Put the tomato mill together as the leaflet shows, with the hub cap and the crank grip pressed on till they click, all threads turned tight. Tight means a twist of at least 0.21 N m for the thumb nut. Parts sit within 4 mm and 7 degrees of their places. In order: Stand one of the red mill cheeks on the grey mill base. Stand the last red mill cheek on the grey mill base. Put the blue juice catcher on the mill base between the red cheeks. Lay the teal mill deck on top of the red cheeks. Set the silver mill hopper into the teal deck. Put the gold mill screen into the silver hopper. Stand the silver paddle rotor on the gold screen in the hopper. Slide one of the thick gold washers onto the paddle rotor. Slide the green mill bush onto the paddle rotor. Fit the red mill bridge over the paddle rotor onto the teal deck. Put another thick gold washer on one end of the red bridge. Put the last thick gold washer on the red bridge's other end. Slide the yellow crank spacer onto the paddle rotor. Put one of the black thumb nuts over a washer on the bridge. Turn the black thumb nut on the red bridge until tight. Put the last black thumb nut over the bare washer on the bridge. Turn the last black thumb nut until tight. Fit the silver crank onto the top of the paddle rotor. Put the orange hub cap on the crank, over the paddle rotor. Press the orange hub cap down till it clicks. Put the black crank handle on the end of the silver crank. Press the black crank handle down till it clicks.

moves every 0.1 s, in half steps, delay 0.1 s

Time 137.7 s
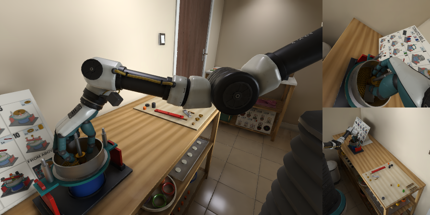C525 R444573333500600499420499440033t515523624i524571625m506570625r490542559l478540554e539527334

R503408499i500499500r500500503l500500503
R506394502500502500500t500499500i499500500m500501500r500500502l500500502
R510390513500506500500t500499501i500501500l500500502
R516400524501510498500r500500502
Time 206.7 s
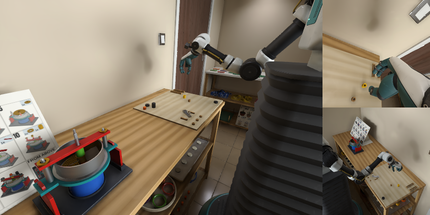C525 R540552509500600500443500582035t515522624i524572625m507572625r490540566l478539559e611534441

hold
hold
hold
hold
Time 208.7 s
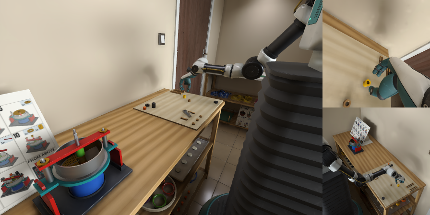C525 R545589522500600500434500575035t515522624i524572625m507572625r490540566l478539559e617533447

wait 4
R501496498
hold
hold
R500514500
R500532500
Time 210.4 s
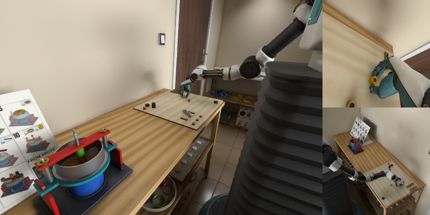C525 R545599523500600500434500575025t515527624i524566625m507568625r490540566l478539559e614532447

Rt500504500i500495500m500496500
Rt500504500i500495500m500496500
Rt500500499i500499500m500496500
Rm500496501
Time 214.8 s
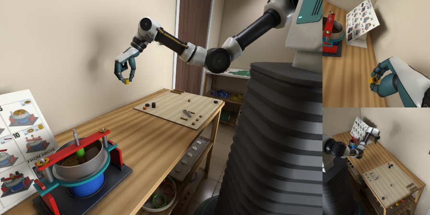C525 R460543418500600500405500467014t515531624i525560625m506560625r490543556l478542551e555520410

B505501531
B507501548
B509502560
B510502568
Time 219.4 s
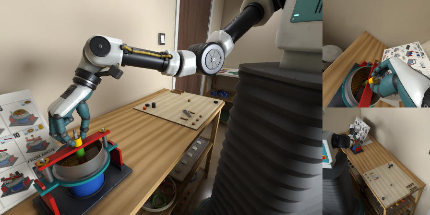C525 R444561333501600496438498421016t514530624i524561626m506560626r490543556l478542551e533515375

Rt500495500i499505500m500505500
Rt501492500i500510500m500510500r500498503l501498502
R503494499t501496500i500507500m500507500r500497504l500499503
R503476499r500498506l500498506
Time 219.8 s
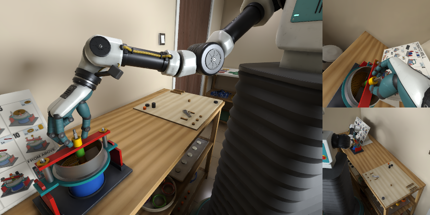C525 R444561333501600496438498421031t515523624i523570626m506569625r490541559l479540553e533515375

R503454499i500500499
R503444497t500501500i500499500r500500502l500500503
R505452498r500500502l501500502
R503468499502500501500r500500502
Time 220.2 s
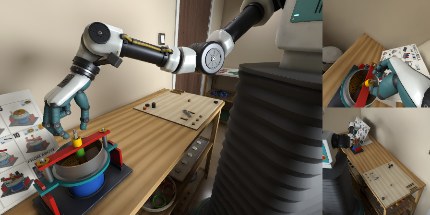C525 R444552333501600496438497421031t515524624i523569626m506570625r490540563l478540558e533514374

Rr500500502
Rr500500502l500500501
hold
R504494502t500494500i500506500m500505500
R508480521500502500500
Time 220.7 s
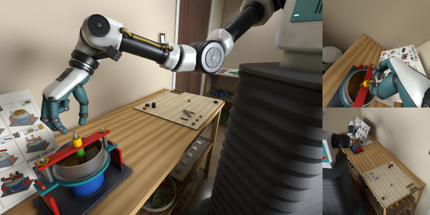C525 R444551333501600496438498421030t515524624i523569626m506570625r490540566l479539559e532514374

R513468545500506500500
R520476576500508500500
R525496598500510500500
R528514608500510500500
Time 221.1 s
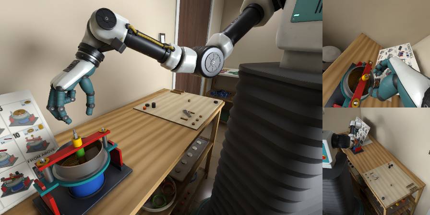C525 R446547344501600496435498424041t515519624i523575626m506575626r490540566l478539559e536521382

R526520607502510501500
R526524607503510499500
R527522605501510498500
R527522605500510500500
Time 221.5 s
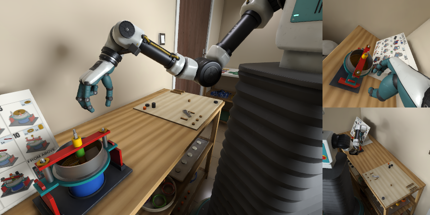C525 R451552367500600497429498429041t515519624i523575626m506575626r490540566l478539559e542531399

R526522607502510501500
R526524607502510501500
R526524607501510498500
R527522605501510498500
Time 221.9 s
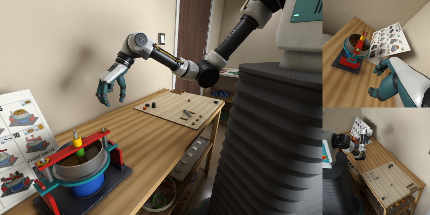C525 R457557390499600498424498435041t515519624i523575626m506575626r490540566l478539559e549535421

R527522605500510500500
R527524605502510501500
R526524607502512501500
R525522604500512500500
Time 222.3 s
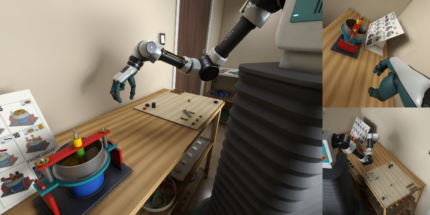C525 R462563415500600498419499441041t515519624i523575626m506575626r490540566l478539559e558530445

R525522604500510500500
R526522607502510501500
R526522607502510501500
R526522607500510500500
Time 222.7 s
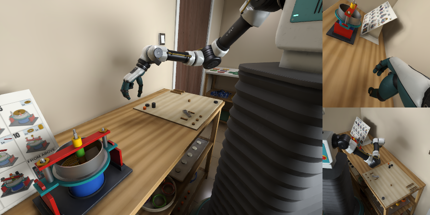C525 R467568435499600499415499447041t515519624i523575626m506575626r490540566l478539559e567516466

R524524606501510498500
R524524606503510499500
R523524604502510501500
R525526604502510501500
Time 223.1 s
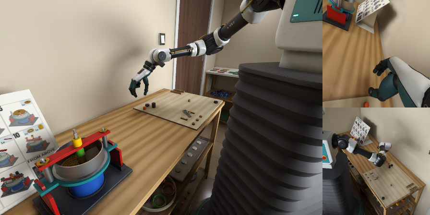C525 R472573457500600499412499453041t515519624i523575626m506575626r490540566l478539559e570501478

R524530600500510500500
R521538587501510498500
R517544571503508499500
R512550542
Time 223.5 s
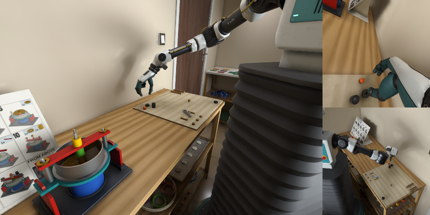C525 R477581477500600499409500460041t515519624i523575626m506575626r490540566l478539559e570499478

R507550518500502500500
R502532501
hold
hold
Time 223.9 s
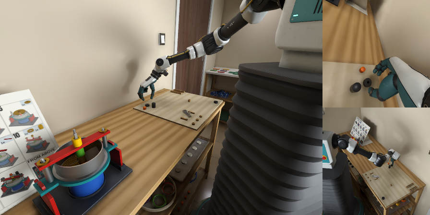C525 R477590482500600499408499461041t515519624i523575626m506575626r490540566l478539559e569507474

hold
hold
R502496496
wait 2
R500514496502500501500
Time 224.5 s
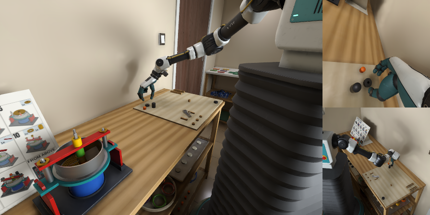C525 R477590482500600500408500461041t515519624i523575626m506575626r490540566l478539559e569507474

R500532496
R501538494
R502528496
R502522496
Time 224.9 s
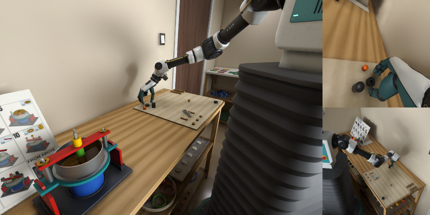C525 R477598481500600500408500461041t515519624i523575626m506575626r490540566l478539559e567513469

R501518498t500506500i500494500m500495500
R502510496
Rt500506500i500494500m500495500
R501496498t500504500i500493500m500495500
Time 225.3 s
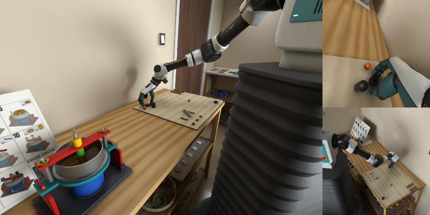C525 R477600481499600500408500461029t515525624i523569626m506569626r490540566l478539559e566515467

R501496498t500504500i500493500m500495500
Rt500504500i500493500m500495500
Rt500499500i500498499m500494500
Rm500497500
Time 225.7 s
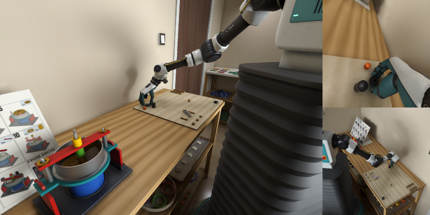C525 R477600481499600500408499461024t515525625i524564626m506564626r490540566l478539559e566515467

Rt501507499i500495499m500498499
Rt501514497i499493499m500498498r500500497l500500497
R502494496t501514497m500497498l501500497
R502478496i499492498m500495498r500500497
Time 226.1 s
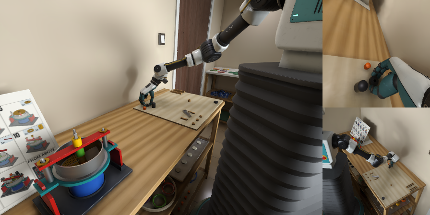C525 R477600481499600500408500461022t515527624i524563626m506564625r490540563l479539557e566515467

R502456496r500500497l501501498
R498428490502496501500l501500498
R492412477501492498500r500500497l500500498
R485412450501482498500t502513497r500500497l500500498
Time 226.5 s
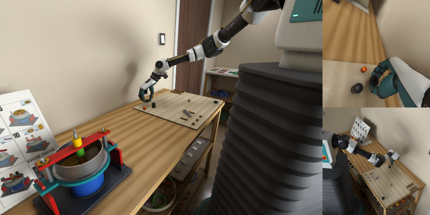C525 R476585479500600501410500457022t514526624i524562626m506564625r490540560l479540554e569506475

R477424427500474500500l500500498
R472432414498468499500t502514496i498492497m500494498r500501498l500501498
R469434410498466499500t502515496i498491497r500501498l500501498
R469436410500466500500
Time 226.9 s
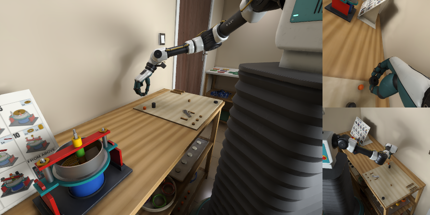C525 R471573464500600500420500440021t515527624i524562626m506564625r490541558l479541552e566502476

R469436410500466500500r499501499l500501499
R469436410500466500500l500501499
R471438411500466500500
R471438411501466498500t502516496i498490497r500502499
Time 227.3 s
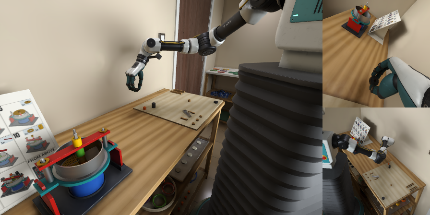C525 R463559443500600501439500420021t515527624i524562626m506564625r490542556l478542551e557509468

R471438411499466497500
R469436410498466499500
R472438414500468500500
R477446427501472498500
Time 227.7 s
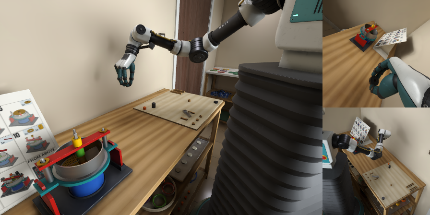C525 R457548427500600500458500409021t515527624i524562626m506564625r490543556l478542551e543515452

R483458445501478498500
R492476468500488500500
hold
hold
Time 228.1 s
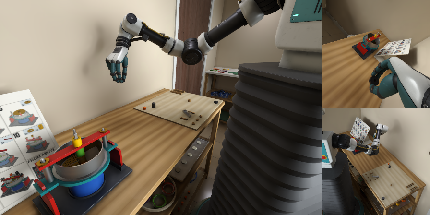C525 R455543420500600501467501405021t515527624i524562626m506564625r490543556l478542551e536515443

hold
hold
hold
hold
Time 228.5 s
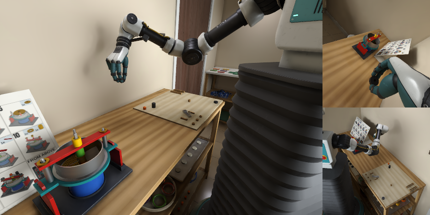C525 R455543420500600501467501406021t515527624i524562626m506564625r490543556l478542551e536515443

R503498499
hold
hold
hold
B502501505
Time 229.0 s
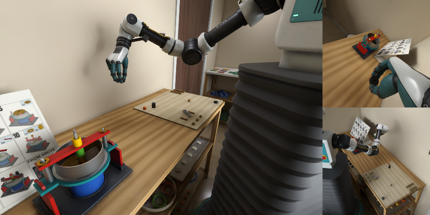C525 R455543420500600500467501406021t515527624i524562626m506564625r490543556l478542551e536515443

B507505519
B514510538
B519514552
B520515556
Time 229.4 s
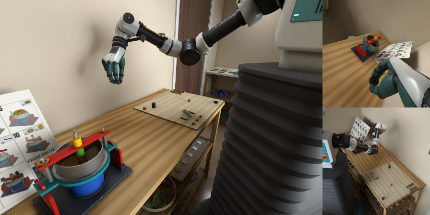C525 R449543406500600500474500403021t515527624i524562626m506564625r490543556l478542551e526515431

B518513548
B512509533
B506504517
B505502516
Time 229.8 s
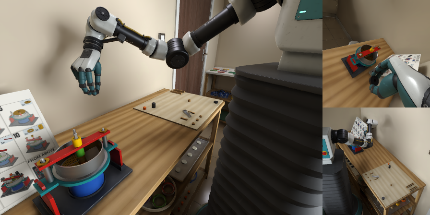C525 R439544377501600501486501401021t515527624i524562626m506564625r490543556l478542551e515515418

B511505530
R500498496 B518508547
B522510555
B522510552
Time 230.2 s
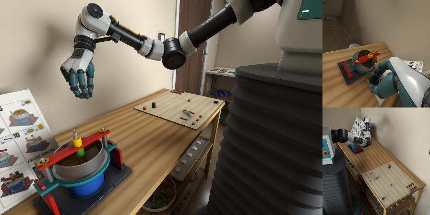C525 R436543360500600500496500400021t515527624i524562626m506564625r490543556l478542551e504515401

B517508540
B508504520
hold
hold
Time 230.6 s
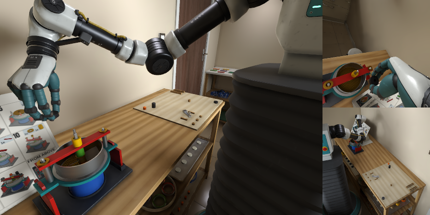C525 R431544335501600501506501400021t515527624i524562626m506564625r490543556l478542551e498515391

hold
hold
hold
hold
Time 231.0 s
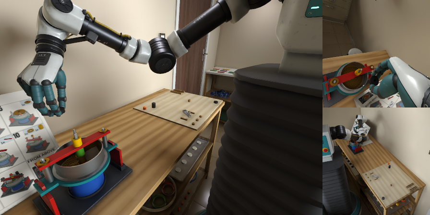C525 R432543338500600500505500400021t515527624i524562626m506564625r490543556l478542551e498515390

hold
hold
hold
R504502480500492500500
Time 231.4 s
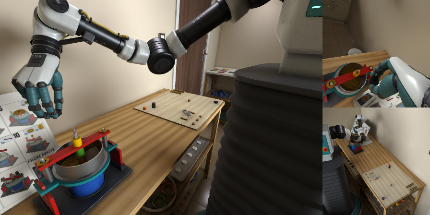C525 R432543337500600501505501400021t515527624i524562626m506564625r490543556l478542551e498515390

R504512456501484498500
R505520433502478496500t503516496i499489496
R505524424502474496500
R505528424502472496500
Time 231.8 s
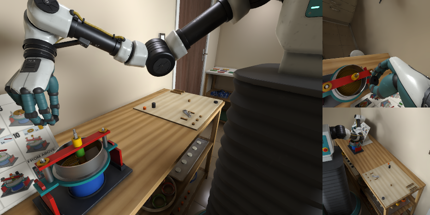C525 R432547328502600501517501402021t515527624i524562626m506564625r490543556l478542551e496514374

R505528437503476497500
R507532459503484499500
R505532483502492501500
R504520495
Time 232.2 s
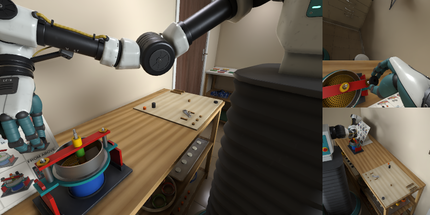C525 R432554316504600503532502405021t515526624i525561625m506564625r490543556l478542551e495510360

hold
hold
hold
R503504499
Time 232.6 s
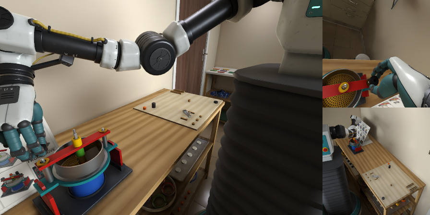C525 R432556316504600503532502405021t515526624i525561625m506564625r490543556l478542551e495509360

R503512499500498500500
R503514499
R503510499500500500500
R503508499
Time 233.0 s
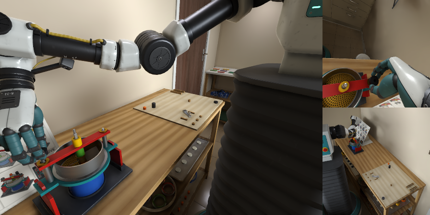C525 R432559316504600503533502406021t515526624i525561625m506564625r490543556l478542551e495509359

R504506500500502500500
R504502500500506500500
R504498500500516500500
R502498501502540501500
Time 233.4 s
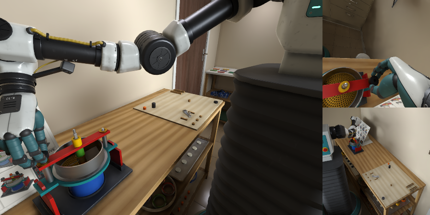C525 R432561316504600503530502405021t515526624i525561625m506564625r490543556l478542551e496510360

R502498501502566501500
R502498501500586500500
R502498501499596502500
R502498501499600502500
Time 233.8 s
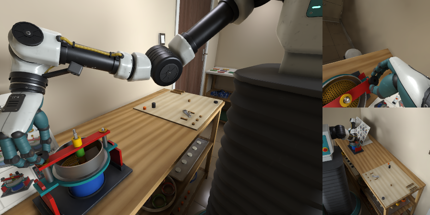C525 R432561316505600502482503402021t515526624i525561625m506564625r490543556l478542551e505524370

R502498501499602502500
R502498501500602500500t504516496i497490497m500496499
R502498501500602500500
R504498502500602500500
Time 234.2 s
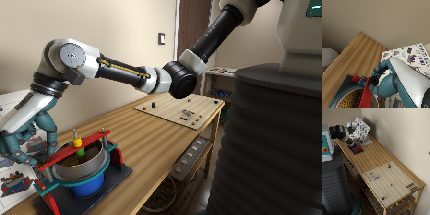C525 R432561316505600497417502445021t515526625i524562626m506564625r490543556l478542551e517533367

R504498502502602501500
R504498502502602501500
R504498502502602501500
R504498502502602501500
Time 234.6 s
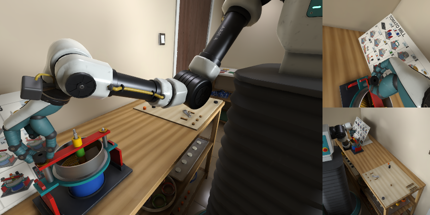C525 R432561316502600494401503514021t515526625i524562626m506564625r490543556l478542551e523534353

R504498502502600501500
R504498500502600501500
R504498500502598501500
R504498500500592500500
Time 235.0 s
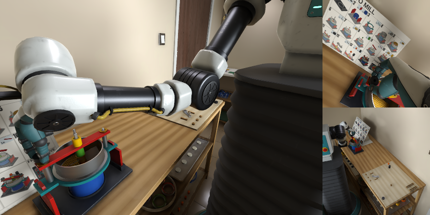C525 R432561317498600495435502576021t516526625i524562626m506564625r490543556l478542551e519525340

R504498500500580500500
R504496500500556500500
R504496500500530500500
R504498502500512500500
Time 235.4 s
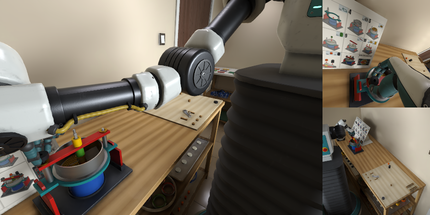C525 R432561317496600497470502595021t516526625i524562626m506564625r490543556l478542551e512514333

hold
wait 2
Rt501508498i499494498m500498499
Rt499500500i500499500m500499500
Rt500498500i500502500m500502500
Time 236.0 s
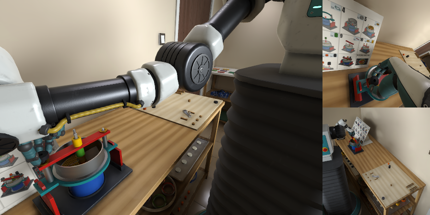C525 R432561317496600497473502596024t515525625i524562626m506564625r490543556l478542551e511513333

Rt500496500i500504500m500505500
Rt500494500i500511500m500509500r500499502l500499501
Rm500507500r500497503l501497503
Rt500499500i500505500m500503500r500499505l500499504
Rt500502500r500499503l500499503
